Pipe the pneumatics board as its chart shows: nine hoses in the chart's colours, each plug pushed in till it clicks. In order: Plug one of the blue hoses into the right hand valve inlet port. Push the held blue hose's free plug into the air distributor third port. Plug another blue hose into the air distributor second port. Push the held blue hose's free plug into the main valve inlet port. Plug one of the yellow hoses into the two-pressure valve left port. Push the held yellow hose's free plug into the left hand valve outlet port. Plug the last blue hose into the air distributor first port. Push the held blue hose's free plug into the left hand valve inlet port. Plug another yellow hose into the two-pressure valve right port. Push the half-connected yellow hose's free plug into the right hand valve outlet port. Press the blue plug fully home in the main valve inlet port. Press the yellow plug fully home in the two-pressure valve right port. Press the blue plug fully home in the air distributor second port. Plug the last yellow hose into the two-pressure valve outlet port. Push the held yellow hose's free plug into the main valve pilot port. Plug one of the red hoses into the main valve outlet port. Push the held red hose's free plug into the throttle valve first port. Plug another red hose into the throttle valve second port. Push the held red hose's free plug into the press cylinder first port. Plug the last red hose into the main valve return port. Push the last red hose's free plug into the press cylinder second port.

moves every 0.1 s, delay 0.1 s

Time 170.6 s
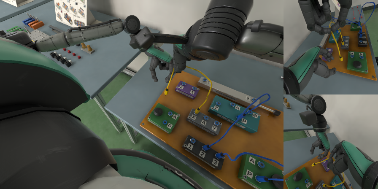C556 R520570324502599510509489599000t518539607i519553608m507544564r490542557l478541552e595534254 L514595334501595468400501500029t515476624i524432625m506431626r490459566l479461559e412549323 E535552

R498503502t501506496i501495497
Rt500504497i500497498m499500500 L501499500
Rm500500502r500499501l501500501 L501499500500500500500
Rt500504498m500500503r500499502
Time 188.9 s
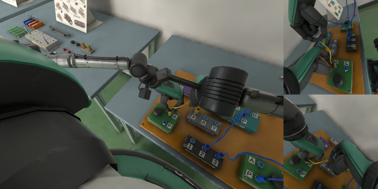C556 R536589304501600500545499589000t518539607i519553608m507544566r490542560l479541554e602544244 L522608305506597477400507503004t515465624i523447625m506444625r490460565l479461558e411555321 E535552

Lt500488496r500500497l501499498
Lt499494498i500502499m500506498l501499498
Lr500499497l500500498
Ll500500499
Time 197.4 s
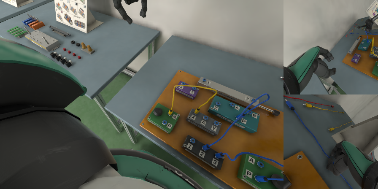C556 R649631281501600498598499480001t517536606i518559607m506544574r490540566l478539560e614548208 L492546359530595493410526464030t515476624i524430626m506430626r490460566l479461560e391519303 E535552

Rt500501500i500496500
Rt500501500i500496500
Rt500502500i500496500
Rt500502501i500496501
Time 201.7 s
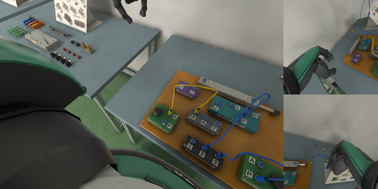C556 R631527284501599516581490557000t517539607i519552608m506545562r490543556l478541551e614521185 L492546358530595493410526464030t515476624i524430626m506430626r490460566l479461560e391518303 E535552

R483472502504482499500
R482472502504482498500e499494500
R482472503504482498500e499492502
R482473503504482499500e500494504
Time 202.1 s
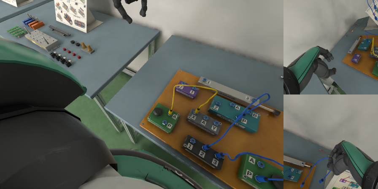C556 R623515285499598521563485576000t517539607i519552608m506545562r490543556l478541551e614519185 L492546358530595493410526464030t515476624i524430626m506430626r490460566l479461560e391518303 E535552

R483473503504483499500e500495504
R483474502504483499500
R483478502504482499500
R483483503504482499500
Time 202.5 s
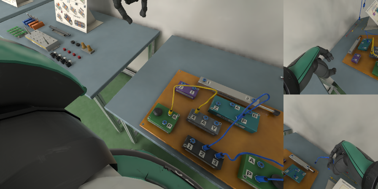C556 R615504287494597525540479589000t517539607i519552608m506545562r490543556l478541551e614516187 L492546358530595493410525464030t515476624i524430626m506430626r490460566l479461560e391518303 E535552

R483491503504483499500
R482497502504483499500
R482499502504482498500
R482499503504482498500
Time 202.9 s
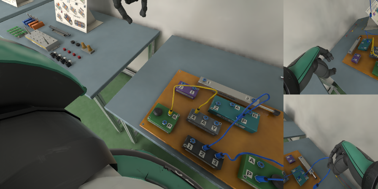C556 R608499288489595528514474595000t517539607i519552608m506545562r490543556l478541551e614516188 L492546358530595493410526464030t515476624i524430626m506430626r490460566l479461560e391518303 E535552

R482500504504482499500
R483500503504482499500
R483500503504483499500
R483500503503483499500
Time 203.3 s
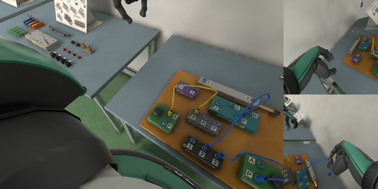C556 R599499290483594529487468594000t517539607i519552608m506545562r490543556l478541551e615518190 L492546358530595493410526464030t515476624i524430626m506430626r490460566l479461560e391518303 E535552

R482500503503482499500e501500510
R482500504504482499500e501500510
R482499504504483499500
R482500503503483499500
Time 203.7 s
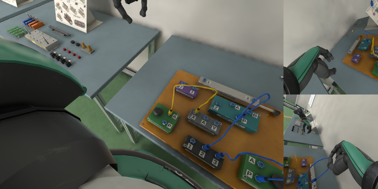C556 R591499291477593529462464585000t517539607i519552608m506545562r490543556l478541551e615518195 L492546358530595493410525464030t515476624i524430626m506430626r490460566l479461560e391518303 E535552

R482500503504482499500
R482500504504482499500
R482500504503483498500
R484499503503484498500
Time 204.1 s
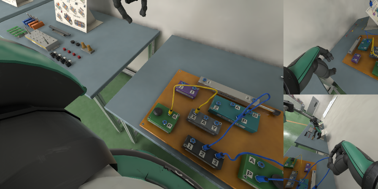C556 R583499293471592527440461570000t517539607i519552608m506545562r490543556l478541551e616519202 L492546358530595493410526464030t515476624i524430626m506430626r490460566l479461560e391518303 E535552

R487499502503487499500
R491500502502492500500
hold
R499500500500499500500
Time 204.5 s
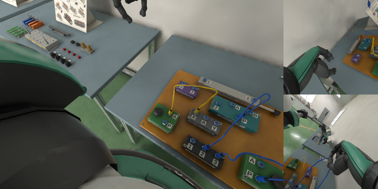C556 R577499294468591524427460555000t518539607i519552608m506545562r490543556l478541551e616520208 L492546358530595493410526464030t515476624i524430626m506430626r490460566l479461560e391518303 E535552

R500499499
hold
hold
hold
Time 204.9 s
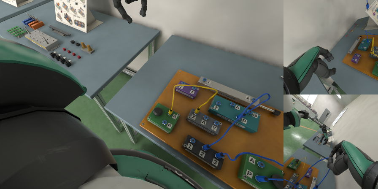C556 R577499294467591524427460555000t518539607i519552608m506545562r490543556l478541551e615520209 L492546358530595493410526464030t515476624i524430626m506430626r490460566l479461560e391518303 E535552

hold
hold
hold
hold
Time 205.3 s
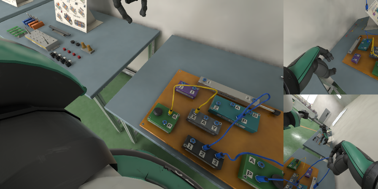C556 R577499294467591524427460555000t518539607i519552608m506545562r490543556l478541551e615520209 L492546358530595493410526464030t515476624i524430626m506430626r490460566l479461560e391518303 E535552

hold
hold
hold
hold
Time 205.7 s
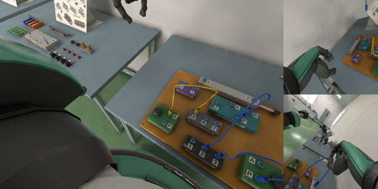C556 R577499294467591524427460555000t518539607i519552608m506545562r490543556l478541551e615520209 L492546358530595493410526464030t515476624i524430626m506430626r490460566l479461560e391518303 E535552

hold
hold
hold
hold
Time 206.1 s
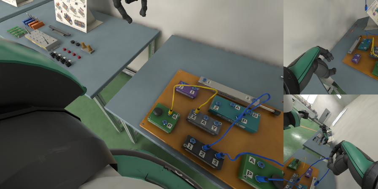C556 R577499294467591524427460555000t518539607i519552608m506545562r490543556l478541551e615520209 L492546358530595493410526464030t515476624i524430626m506430626r490460566l479461560e391518303 E535552

hold
hold
hold
hold
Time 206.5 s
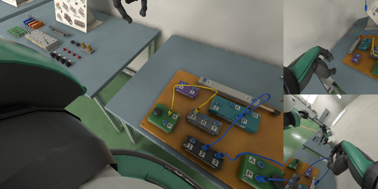C556 R577499294467591524427460555000t518539607i519552608m506545562r490543556l478541551e615520209 L492546358530595493410526464030t515476624i524430626m506430626r490460566l479461560e391518303 E535552

hold
hold
B498501500
B491504500
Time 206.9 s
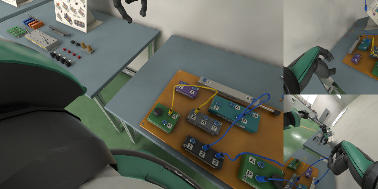C556 R577499294467591524427460555000t518539607i519552608m506545562r490543556l478541551e615520209 L492546358530595493410526464030t515476624i524430626m506430626r490460566l479461560e391518303 E535552

B479510500
B470515501
B468516501
B473513501
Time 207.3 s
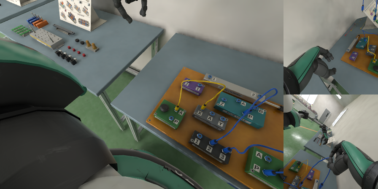C556 R577499294467591524427459555000t518539607i519552608m506545562r490543556l478541551e617520210 L492546358530595493410525464030t515476624i524430626m506430626r490460566l479461560e392518304 E535552

B484508500
hold
hold
hold
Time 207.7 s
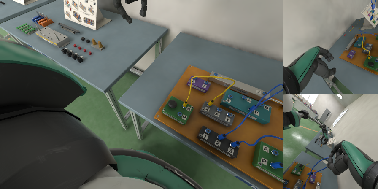C556 R577499294468592524427460555000t518539607i519552608m506545562r490543556l478541551e616520209 L492546358530595493410526464030t515476624i524430626m506430626r490460566l479461560e391518303 E535552

hold
hold
hold
hold
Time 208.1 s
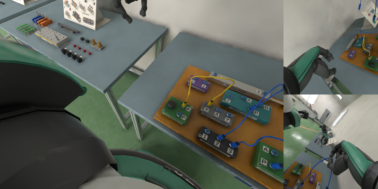C556 R577499294468591524427460555000t518539607i519552608m506545562r490543556l478541551e616520209 L492545358530595493410526464030t515476624i524430626m506430626r490460566l479461560e392519303 E535552

hold
hold
hold
hold
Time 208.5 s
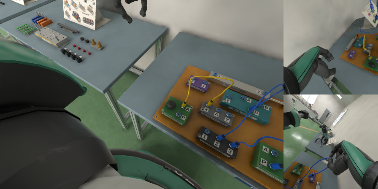C556 R577499294467591524427460555000t518539607i519552608m506545562r490543556l478541551e615520209 L492546358530595493410525464030t515476624i524430626m506430626r490460566l479461560e390518303 E535552

hold
E488500
E463498
E429495
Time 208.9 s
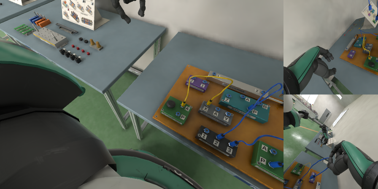C556 R575499296467591523425460553000t518539607i519552608m506545562r490543556l478541551e616520212 L489546358530595494411526462030t515476624i524430626m506430626r490460566l479461560e389518300 E534552

E398493
E379491
E375491
E389492
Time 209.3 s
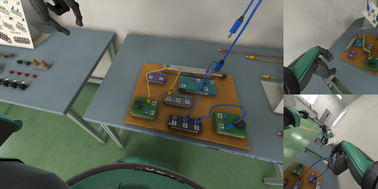C555 R543499322460591507410460517000t518539607i519552608m506545562r490543556l478541551e615520262 L438546343530595507435526428030t515476624i524430626m506430626r490460566l479461560e372519248 E509550

E418494
hold
hold
hold
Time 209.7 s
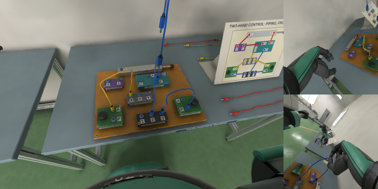C554 R511500331460591494410460486000t518539607i519552608m506545562r490543556l478541551e598521299 L405546316526595516463526411030t515476624i524430626m506430626r490460566l479461560e374519205 E489549

hold
hold
hold
hold
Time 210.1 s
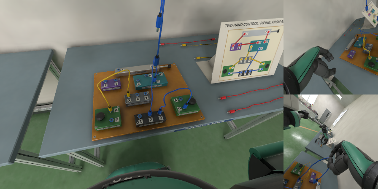C554 R509500331460591493410460485000t518539607i519552608m506545562r490543556l478541551e597521300 L404546315526595517464526410030t515476624i524430626m506430626r490460566l479461560e374519203 E489549

hold
hold
hold
R500509499
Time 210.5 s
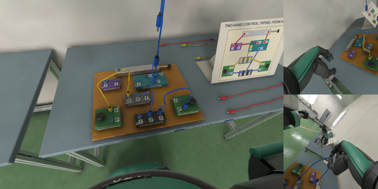C554 R509500331460591493410460485000t518539607i519552608m506545562r490543556l478541551e597521300 L404546315526595517464526410030t515476624i524430626m506430626r490460566l479461560e374519203 E489549

R499520499500499499500
R498532498
R498540498500499499500
R499536498501499499500
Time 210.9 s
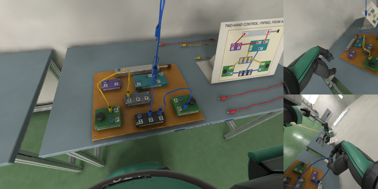C554 R509510330461592493410460484000t518539607i519552608m506545562r490543556l478541551e600525299 L404546315526595517464526410030t515476624i524430626m506430626r490460566l479461560e374519203 E489549

R499525498
R499512499500500499500e504500496
R500503500e502498498
hold
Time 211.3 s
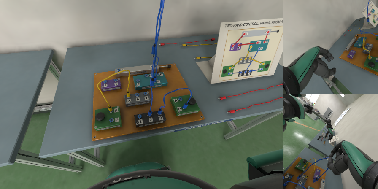C554 R509520330462592493409462483000t518539607i519552608m506545562r490543556l478541551e603529296 L404546315526595517464526410030t515476624i524430626m506430626r490460566l479461560e374519203 E489549

hold
hold
R500500500
hold
